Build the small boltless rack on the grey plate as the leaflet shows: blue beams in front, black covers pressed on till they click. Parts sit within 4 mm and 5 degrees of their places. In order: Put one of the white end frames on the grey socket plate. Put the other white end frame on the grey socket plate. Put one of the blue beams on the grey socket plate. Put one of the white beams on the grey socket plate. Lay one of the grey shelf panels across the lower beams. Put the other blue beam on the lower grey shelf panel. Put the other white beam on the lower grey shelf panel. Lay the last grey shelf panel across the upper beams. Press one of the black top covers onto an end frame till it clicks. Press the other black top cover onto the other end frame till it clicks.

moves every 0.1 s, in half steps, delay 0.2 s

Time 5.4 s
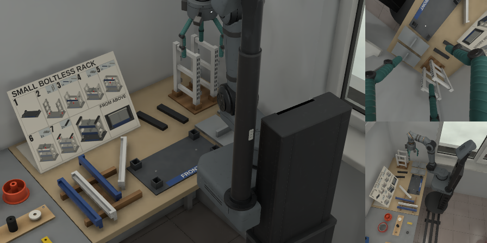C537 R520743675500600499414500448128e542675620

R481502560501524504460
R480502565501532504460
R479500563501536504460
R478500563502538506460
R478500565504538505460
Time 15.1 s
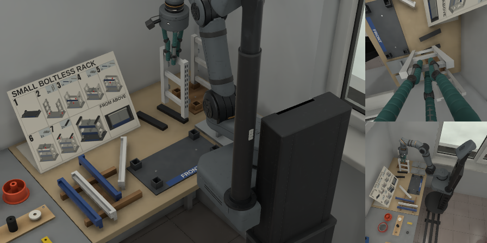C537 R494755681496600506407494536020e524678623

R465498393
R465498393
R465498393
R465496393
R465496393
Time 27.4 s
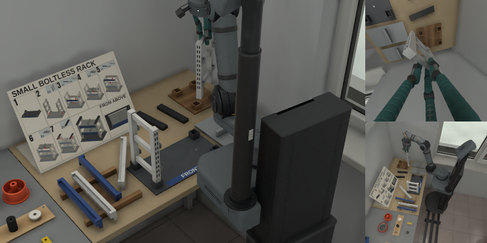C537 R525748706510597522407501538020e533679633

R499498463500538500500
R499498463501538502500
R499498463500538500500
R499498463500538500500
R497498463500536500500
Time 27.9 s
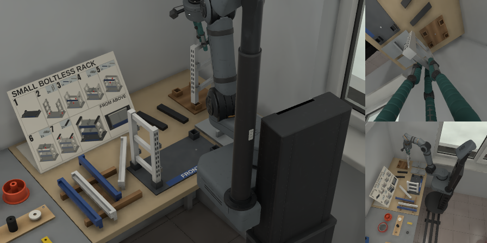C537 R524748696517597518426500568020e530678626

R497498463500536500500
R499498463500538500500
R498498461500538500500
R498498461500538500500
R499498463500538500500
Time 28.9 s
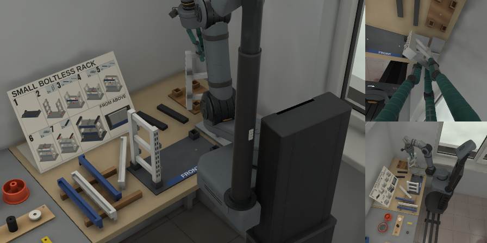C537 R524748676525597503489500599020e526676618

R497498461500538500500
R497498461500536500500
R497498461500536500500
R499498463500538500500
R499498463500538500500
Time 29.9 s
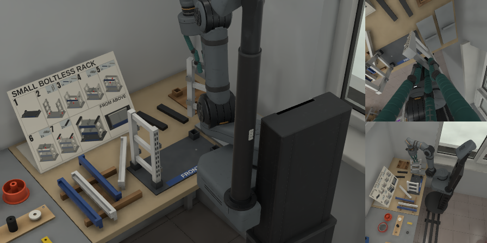C537 R522748656520597487557499582020e526675609

R499542477500530500500
R500540485500520500500
R501530496
R500516500
hold
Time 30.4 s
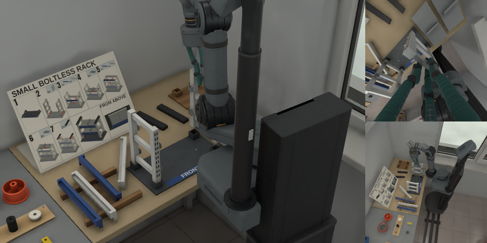C537 R522757649515597481578500563020e526675606

hold
hold
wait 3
R496500495499500498500
R496504493
R496506495
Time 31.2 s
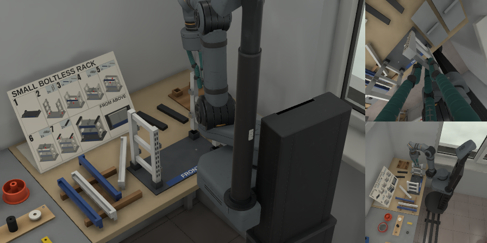C537 R522759649515597481578500563020e525675606

R499506498
R500508500
R500510500
R500514500
R500518500
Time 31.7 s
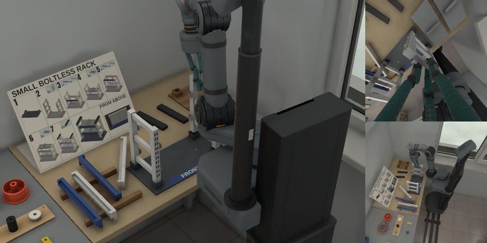C537 R521761648516597481578499563020e525675606

R499522498
R499522498
R500516500
R500512500
R500506500
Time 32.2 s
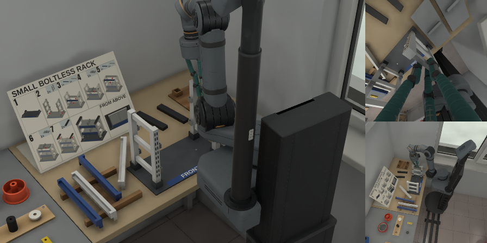C537 R521767648516597481578499563020e524675607

hold
hold
R500498500
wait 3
R500500500500500500515
hold
hold
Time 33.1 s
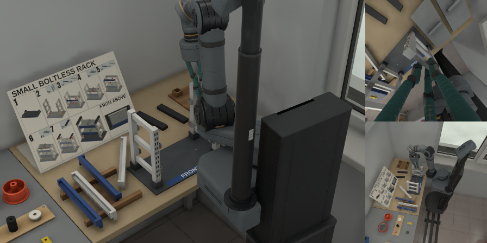C537 R521769648516597481578499563020e523676608

hold
hold
hold
R500492500500500500516
R500470500
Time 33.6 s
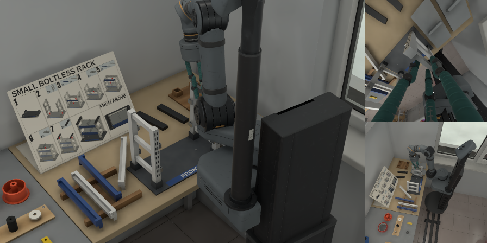C537 R521769648516597481578499563035e523676608

R499446498500498500500
R497428497500496500500
R489418493500490500500
R475420487501478502500
R460432479501470502500
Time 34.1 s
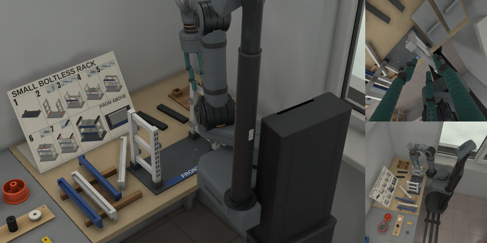C537 R521758648516597482577499564051e525675605

R446452468502464501500
R436468463502462501500
R429484461501462502500
R428494463501462502500
R428500463501462504500
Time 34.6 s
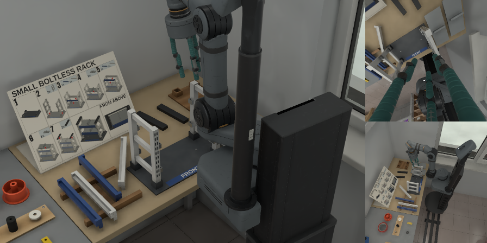C537 R510742641519598489557498582051e524674597

R429500461502462506500
R429502459502464506500
R428504462501464504500
R428510463501464504500
R430516463502462506500
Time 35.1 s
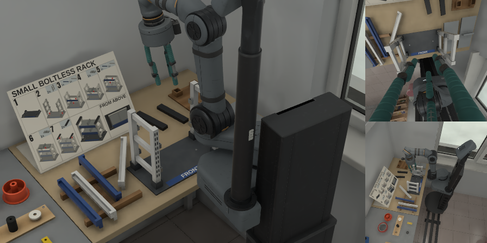C537 R490742631518598498525498597051e519674591

R432520462500462506500
R433526464500462506500
R433534466500464506500
R438542467499464504500
R440546468502462506500
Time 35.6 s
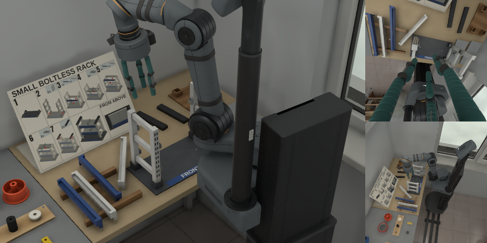C537 R471746621515599504489497599051e512675588

R443550471500462506500
R448556474500464506500
R451562477500464506500
R456566478498462507500
R459568477497462505500
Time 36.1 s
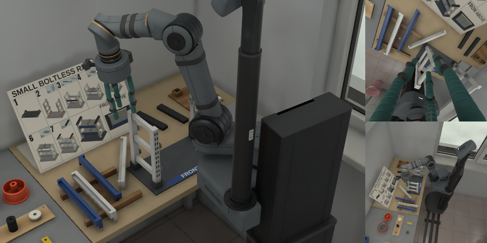C537 R455760612509599508456496590051e504677585

R460568479497462505500
R461570481498464507500
R461570481498464507500
R461570481497462505500
R461570481497462505500
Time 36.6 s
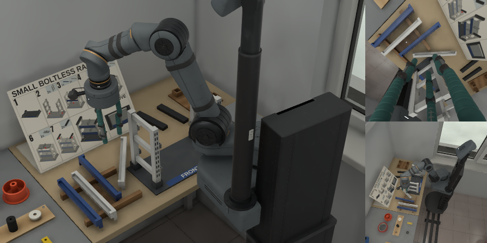C537 R444778606502600508428496569051e495680584

R463572482497466505500
R469574487497472505500
R476570491499480502500
R488552495499490502500
R496532499
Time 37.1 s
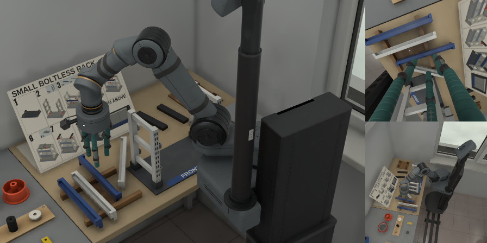C537 R434798600497600506410495543051e482688585

hold
hold
R501500502500500500500
R500500500
hold
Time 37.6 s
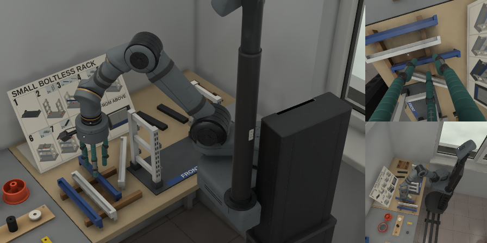C537 R433805600496600505408494539051e478691586

hold
hold
R502516499500498500500
R502532499
R502542499
R502544499
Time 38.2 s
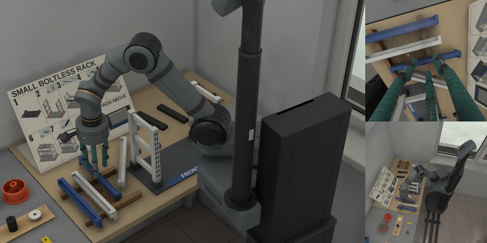C537 R433808599496600505408495538051e477692586

R500536500
R499524498
R499512498
hold
hold
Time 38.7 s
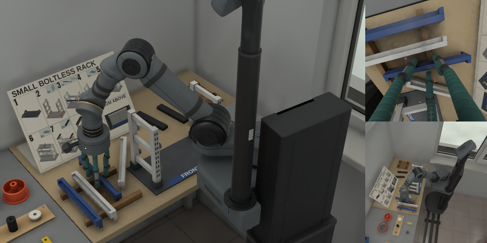C537 R433817599496600505408495538051e472697587

R501500502500500500460
R500500500500500500460
R500500500500500500460
R500500500500500500460
R500500500500500500461
hold
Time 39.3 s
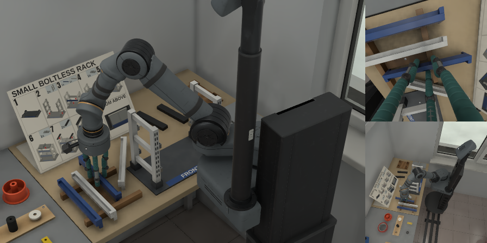C537 R433817599496600505408495538035e472697587

hold
hold
hold
hold
R500474500500498500500
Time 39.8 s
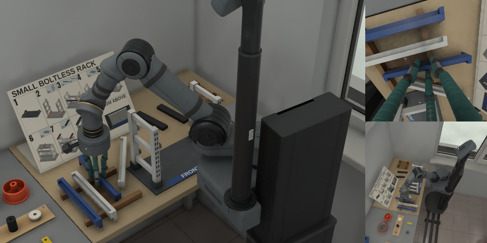C537 R433817599496600505408495538033e472697587

R502446501500496500500
R507420502500488500500
R511406503499478498500
R514400504499470498500
R514402504499466498500
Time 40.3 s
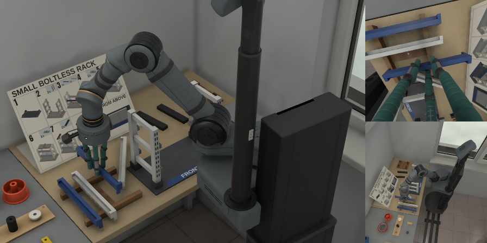C537 R434804599496600505405494531033e478691586

R516402505500464500500
R516402505500462500500
R518402505499462498500
R519402507499464498500
R524404509499464498500
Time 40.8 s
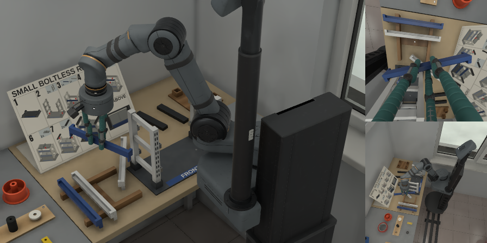C537 R438777601494600503400494499033e494681586

R533408511499462498500
R546414513499462498500
R555422517499462498500
R569434521499462498500
R578446524499464498500
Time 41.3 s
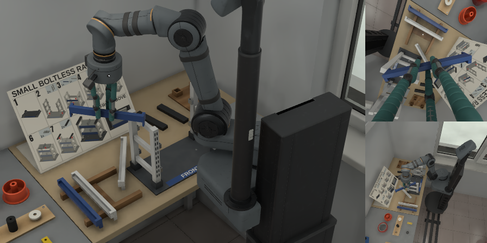C537 R447753604494600501406494465033e507676589

R588462527499464498500
R590474529499462498500
R592486528499462498500e571500501
R592494528499464498500
R585498524501468498500
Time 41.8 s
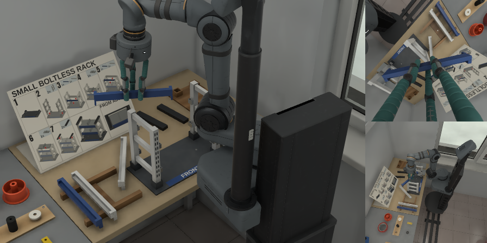C537 R468741610493600498424493435033e527674592

R574500523501472496500
R563502521501476496500e553504530
R549504516499480498500e557502558
R540506513499484498500e551500558
R535506510498488499500e540500542
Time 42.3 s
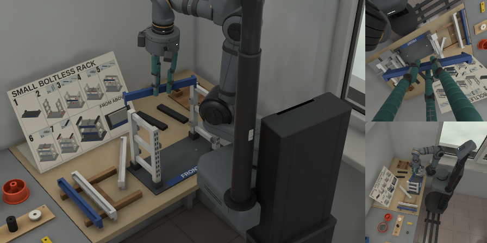C537 R488741616495600497444495417033e545675594

R529506506498488501500e537500531
R529506506500488500500e535500527
R535520510500484500500e537500526
R538540514498482501500e541500523
R531560512498484501500e534498521
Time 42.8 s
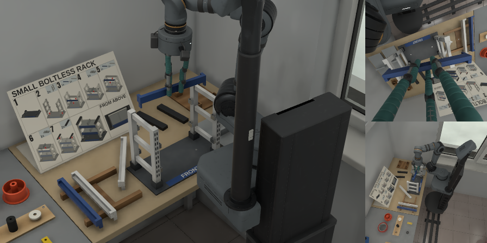C537 R497743619496600496455495411033e556675605

R519576507500490500500e520496523
R506582500e503494522
R502582499e491494519
R500582500e482496518
R498582501e474498516
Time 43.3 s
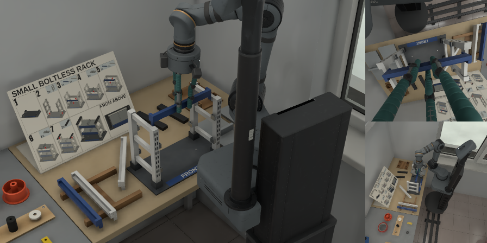C537 R503762621497600495464494407033e562674611

R498582501e465500515
R498582501e459502515
R498580501e452508515
R498576501e450514513
R498560501e459516510
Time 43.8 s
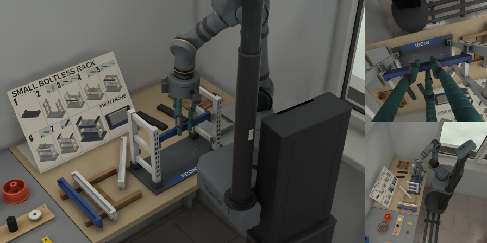C537 R503785621497600495464494407033e553674616

R500542500e475514508
R500522500
hold
hold
R498498501
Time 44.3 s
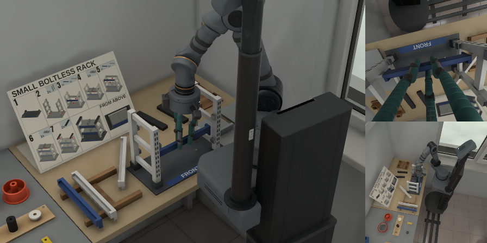C537 R504797621496600495464494407033e544678618

hold
R500498500500498500500
hold
hold
R501500498502502499500
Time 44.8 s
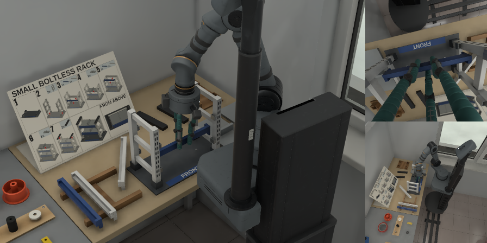C537 R503797621496600495465494407033e544678618

R505500496
R506500494502502499500
R506500494500504500500e512504498
R507500496
R510498497500502500500
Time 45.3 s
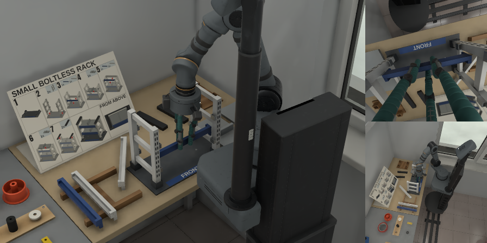C537 R504797620496600496463495407033e544677617

R508498493
R511500488500498500500
R510500486500496500500
R509502487500494500500
R504508493e501506496
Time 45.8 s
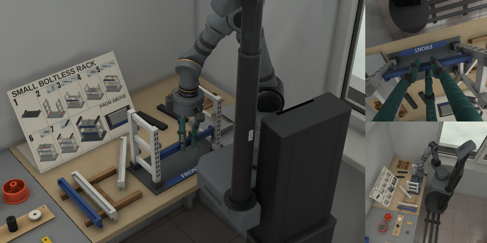C537 R507797618496600497463495407033e547678617

R501514498
R502516499
R500520500
R498518501
R500510500
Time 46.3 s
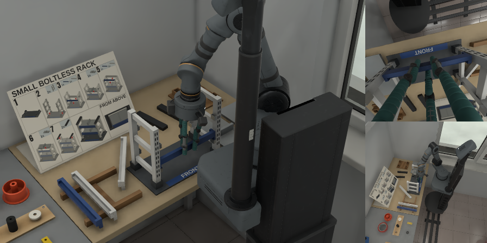C537 R508800616496600496465495406033e546679616

R500504500
hold
hold
R500500500
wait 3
R500500500500500500514
hold
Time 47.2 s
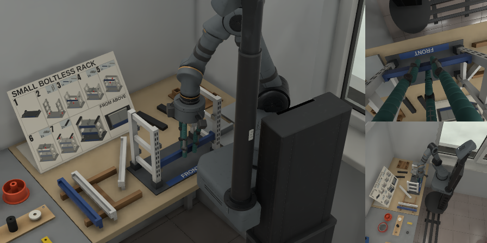C537 R507802616496600497465496406033e544680616

hold
hold
hold
hold
R500492500500500500504
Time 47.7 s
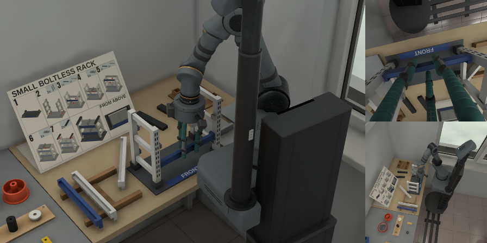C537 R507802616496600497465496406047e544680616

R500472500
R500448500
R500428500500504500500
R498414501500510500500
R498404499499520498500
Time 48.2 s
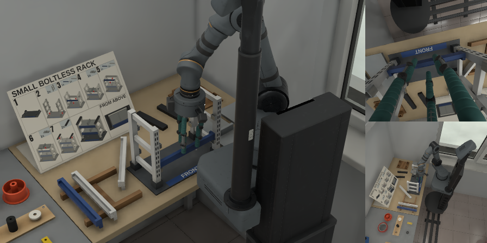C537 R507794616496600497465496406051e549678615

R493402496499530498500
R481402491501534498500
R466410485501536498500
R449422478499538498500
R434440470499538498500
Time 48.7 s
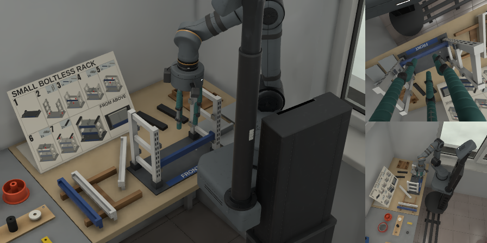C537 R504768615496600498444496417051e563674614

R422458463501536498500
R412474458501536498500
R409488455499538498500
R407500455499538498500
R407512455500536500500
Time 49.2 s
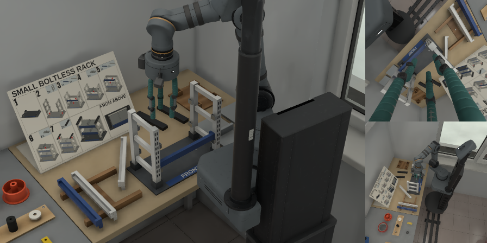C537 R485756606497600500419498441051e549675613

R409522457500536500500
R414532457500536500500
R416542459499538502500
R419552462499538502500
R426562464498536501500e422546476
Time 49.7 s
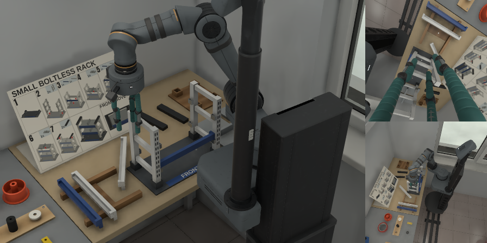C537 R461761594500600501404500472051e522680607

R434572468500536500500
R439578473501536502500
R442582474499536502500
R446584475499536502500
R448586474499536502500
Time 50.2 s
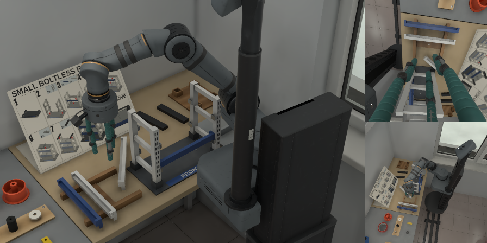C537 R443779586501600501400501506051e501692600

R453584477499534502500
R461582481499526502500
R473570487499516502500
R486550494499508502500
R494530500
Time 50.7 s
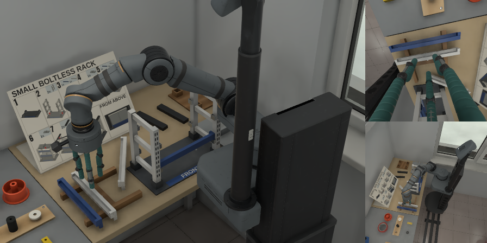C537 R431802580502600500406501534051e485706594

R498514501
hold
hold
hold
hold
R502516499
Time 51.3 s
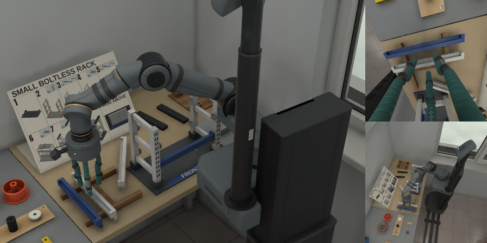C537 R430807579500600500407500536051e483711593

R504532499500498500500
R502540499
R500542500
R500534500
R500524500
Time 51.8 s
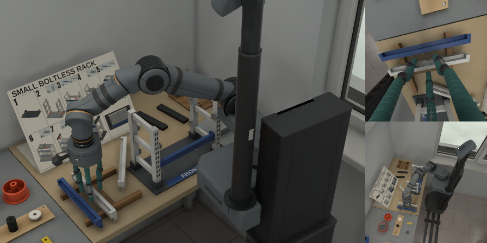C537 R431814579501600500406500535051e482714593

R500512500
R500504500
hold
R500498500500500500460
R500500500500500500460
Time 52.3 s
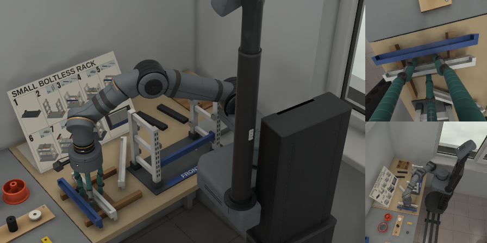C537 R431819579501600500406501535051e481717593

R500500500500500500460
R500500500500500500460
R500500500500500500464
hold
hold
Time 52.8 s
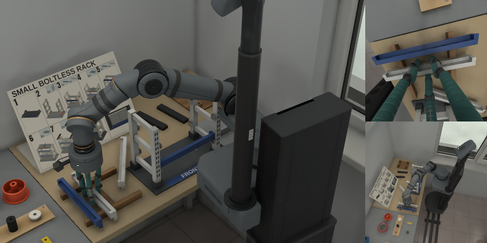C537 R431819579501600500407501535034e481717593

hold
hold
hold
R501474502
R503446503500498500500
R511422509500490500500
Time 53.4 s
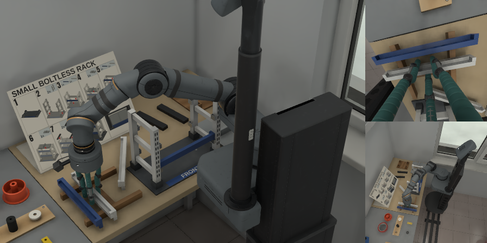C537 R431819579501600500406501535033e481717593

R519410515500480500500e536450516
R525402522500472500500
R531402526499466498500
R533402525501464498500
R531402526501462498500
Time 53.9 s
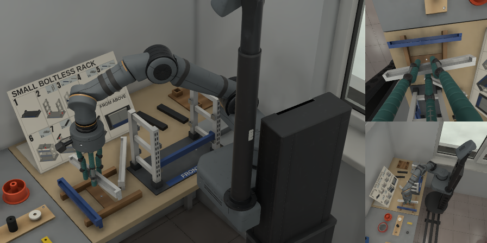C537 R434798582499600500403499523033e489704596

R531402526501462498500
R531402526501464498500
R533404527501464498500
R536406529499462498500
R540410536499462498500
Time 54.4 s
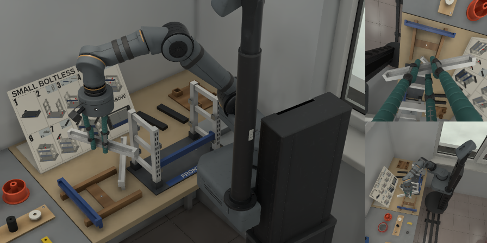C537 R442771589500600500401500488033e500690601

R546416540502464499500
R554426546502464499500
R562434552501464498500
R571446560501464498500
R574458563501462498500
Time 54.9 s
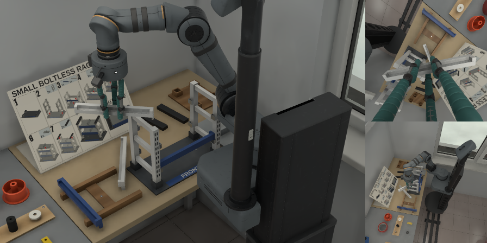C537 R453748599499600500411499455033e513681606

R576470565501462498500
R579482568501464498500
R579494568501464498500
R579504566501464498500
R573518561501464498500
